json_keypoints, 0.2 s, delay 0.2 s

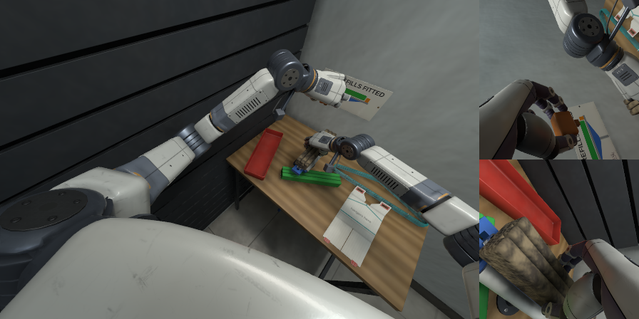R 676 -117 141, 41 -11 -90, 40 91 7, 49, tips 15 15 124, 24 78 125, 6 79 125, -10 41 57, -21 39 53. L 652 -61 405, 81 -19 -56, 20 98 -4, 33, tips 20 -25 126, 26 -73 126, 3 -72 124, -10 -40 66, -22 -39 60. Base. Camera 118 27 707, 54 22 -81, 37 -93 0
{"right": {"points": [625.9, -103.0, 249.4, 661.7, -148.1, 138.6, 689.3, -85.1, 143.3], "thumb": [14.9, 14.6, 124.5], "index": [23.6, 78.4, 125.4], "middle": [6.3, 78.9, 125.3], "ring": [-9.7, 41.2, 57.4], "little": [-21.2, 39.3, 52.5]}, "left": {"points": [555.5, -38.8, 472.3, 657.8, -35.4, 404.2, 647.1, -87.4, 406.2], "thumb": [19.8, -24.6, 125.9], "index": [25.7, -73.1, 125.8], "middle": [3.0, -72.4, 124.4], "ring": [-9.9, -39.9, 66.1], "little": [-21.5, -38.8, 59.9]}, "base": [0.0, 0.0, 0.000]}

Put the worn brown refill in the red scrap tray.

{"right": {"points": [543.6, -66.9, 249.4, 582.4, -105.4, 139.2, 604.2, -55.5, 142.9], "thumb": [21.2, 70.3, 99.2], "index": [20.8, 46.9, 116.5], "middle": [5.3, 48.5, 114.2], "ring": [-10.6, 42.6, 55.7], "little": [-21.4, 41.0, 51.0]}, "left": {"points": [554.9, -38.8, 472.6, 655.7, -42.7, 404.8, 648.0, -80.0, 406.3], "thumb": [23.4, -72.4, 103.5], "index": [22.7, -49.8, 118.9], "middle": [4.0, -51.6, 116.4], "ring": [-10.0, -39.9, 66.6], "little": [-21.3, -38.9, 60.0]}, "base": [-0.1, 0.1, 0.000]}
